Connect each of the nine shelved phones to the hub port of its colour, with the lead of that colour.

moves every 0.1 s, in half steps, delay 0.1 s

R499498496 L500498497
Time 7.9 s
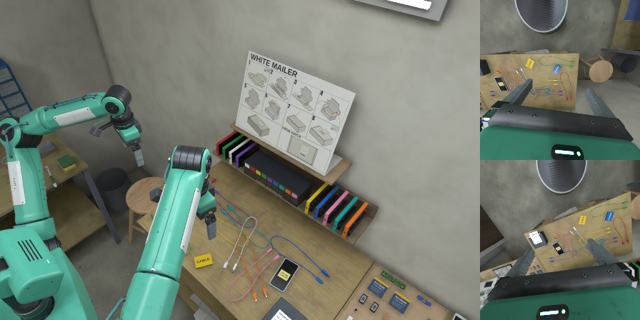C544 R470683380499600499442500581110e451653293 L407693458500600500441500581110e319669459

R500492497 L500492497
R500478497e501484504 L499478496e503482500
R497466497e503466503 L499464496e501466501
R497460497e503458503 L497458497e501458501
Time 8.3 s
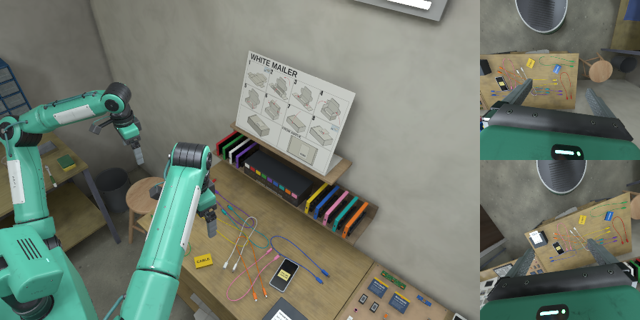C544 R470679380499600499442500581110e451652293 L407690458499600499441500581110e319668459

R499466496e503464503 L497466497e501464501
R500480497e503478503 L500480497e503478503
hold
hold
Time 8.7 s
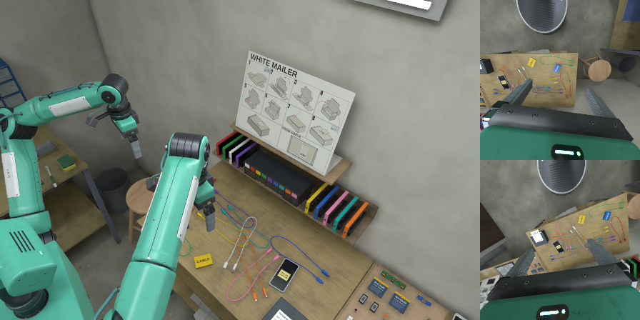C544 R469674380499600499442500581110e451644293 L407684458500600499441500581110e319660459

hold
hold
hold
B504497504
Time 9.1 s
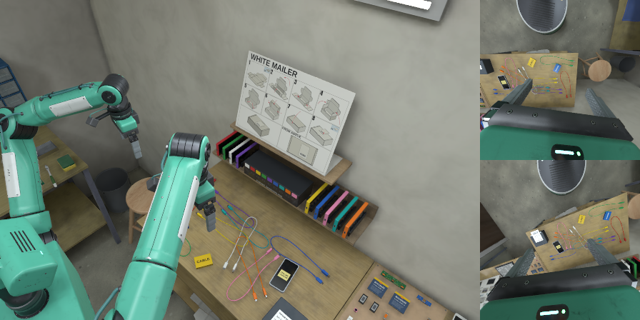C544 R470674380499600499442500581110e451644293 L407684458500600499441500581110e319660459

B513488515
B524478528
B534470538
B539466542
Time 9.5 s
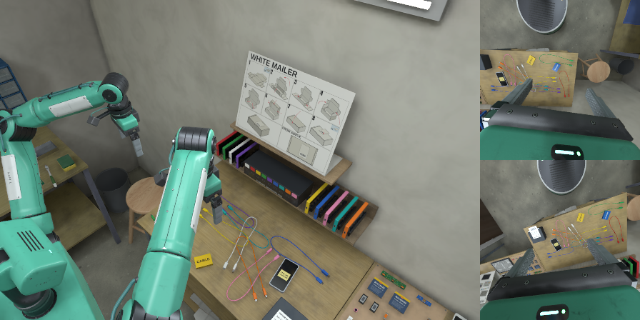C544 R475673386500600499437500578110e461644297 L408684460500600499436500577110e321660456

B538467542
B531472536
B521481524
B509492511
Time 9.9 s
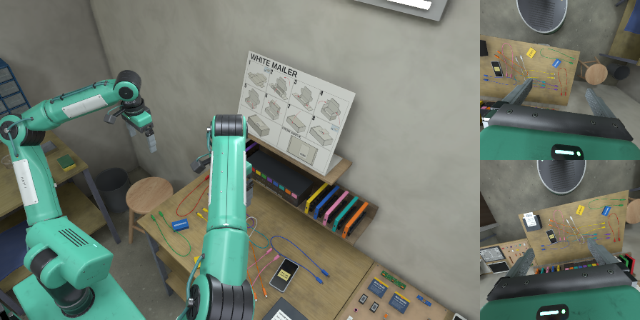C544 R491674399499600499428500570110e485644309 L415684464499600499428500569110e326660450

hold
R492496498
hold
hold
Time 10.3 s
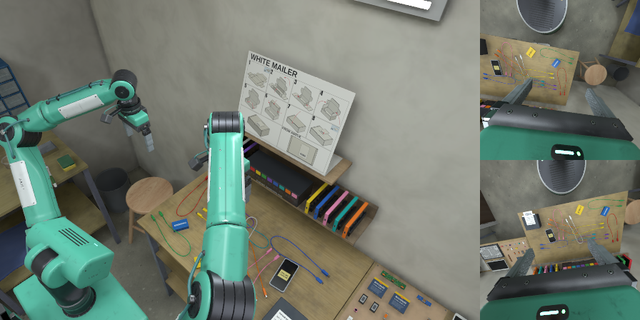C544 R489673399500600500428500569110e488644310 L413684463500600499427500568110e327660449

hold
hold
hold
hold
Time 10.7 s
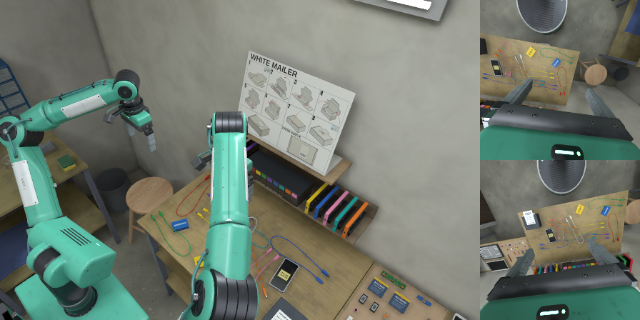C544 R491674400499600499428500569110e489644311 L414684464499600499427500568110e327660449

hold
E499500
E487501
E469502
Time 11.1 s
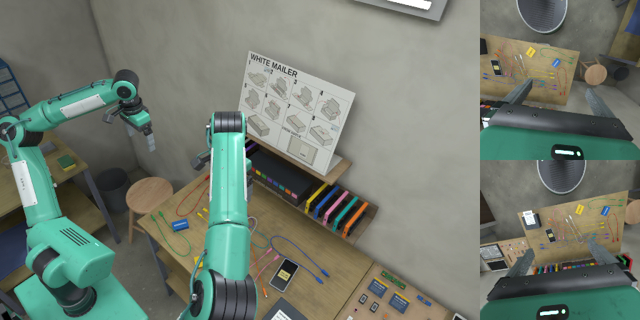C544 R490674400500600499428500569110e489644311 L414684464500600499427500568110e327660449

E458503
E465502
hold
hold
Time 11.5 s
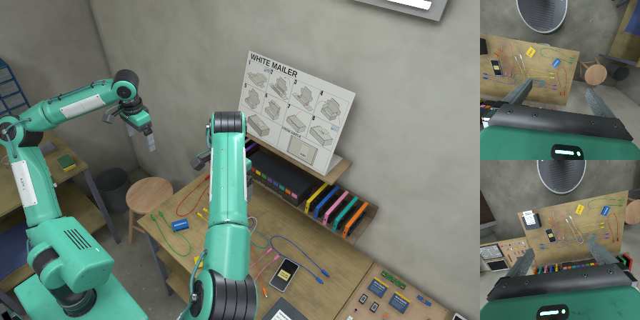C544 R490674400500600499428500569110e489644311 L414684464500600499427500568110e327660449

hold
hold
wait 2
R506508497501504499460 L504504496497496500500
R514522498500508497460e523512501 L510512493494492500500e511512517
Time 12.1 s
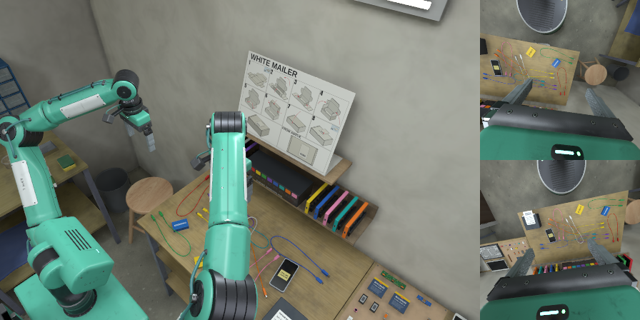C544 R490674400500600499428500569110e489644311 L414684464500600499427500568110e327660449

R527542497499514496460e542524501 L520524492489488500500e518522530
R540560498500520494464e552530497 L529536492484482501500e523528539
R548576499502526490500e555534497 L536544491480476499500e526530539
R552584497500530489500e551534499 L539548488479474498500e523528533
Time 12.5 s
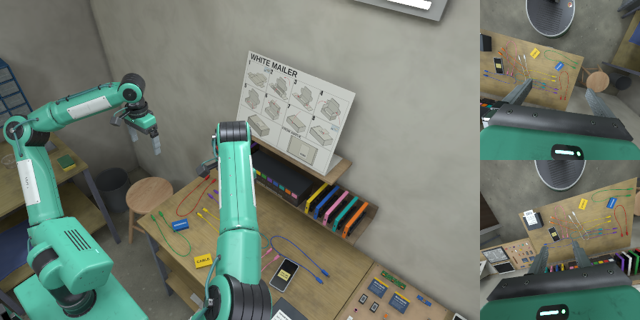C544 R496683400503600499436503576042e496648310 L418690463500600491421505560110e330664454

R552586497500530489500e540528501 L539548486477474499500e524534537
R554586499500530489500e542534504 L540550487476472498500e524536537
R554588499500532489500e539534507 L540550490476472498500
R554588499502532490500e539536510 L541550491477474499500
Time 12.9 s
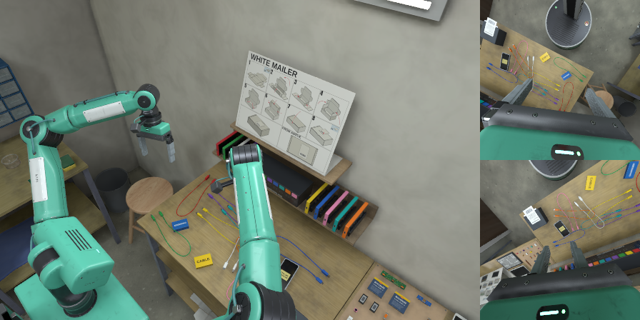C544 R508702400512599497456508589042e507656309 L427701461504597474410515541110e335671462

R554586499502530490500e542538513 L541550488477474499500e520538533
R555588497500530489500e535536517 L543548487476472498500e519548537
R554588499500530489500e539544518 L541550491476472498500e517552536
R551586499502530487500e540548520 L541548491479472498460e516550534
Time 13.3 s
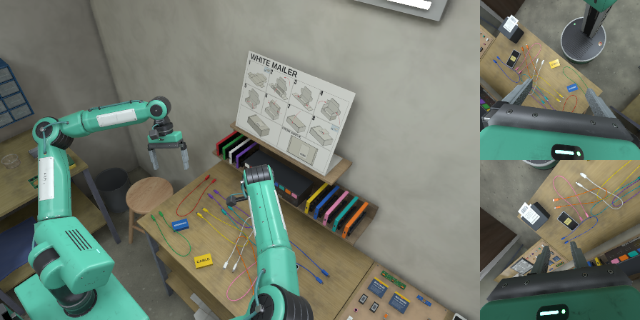C544 R521723400519598494480510597042e515663311 L437713459512590459404521517110e339679468

R554586499502532487500e542554524 L543548490479472498460e515554533
R554586499500532489500e537554525 L543548490476474498460e515552527
R554588499500530489500e537560525 L541548491476474498475e515548524
R554588499500530489500e535560525 L541548491476472498500e512552524
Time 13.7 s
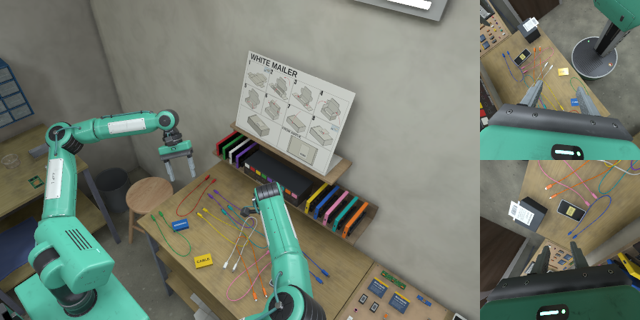C544 R533743401525596488505511599042e524674315 L446724457523582447403522493060e342690475

R552588497500530489500e535568525 L543548493476472498500e512556524
R552586497502530487500e529562528 L544548494477472499500e514560523
R552588497502532487500e526564528 L543548493477472499500e514558520
R552586497500532489500e525570529 L543548493476472498500e512560519
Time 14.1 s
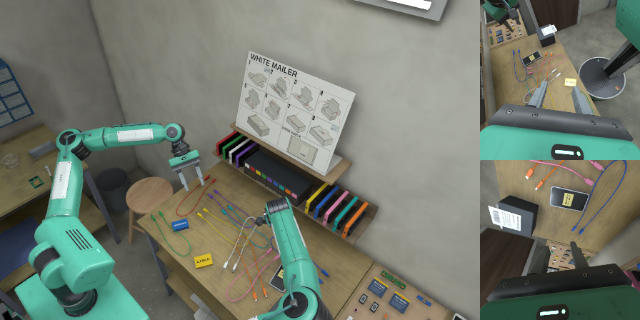C544 R545763401530594482529509595042e531688321 L456736456535571439407519468051e344702480

R552588497502530490500e517564533 L543548493476472498500e512562516
R554588499500530489500e510558537 L544548494477472499500e514562515
R551586499500530489500e513572534 L543546496479472498500e514560512
R550584500503528489500e510576534 L543546496479474498500e512562513
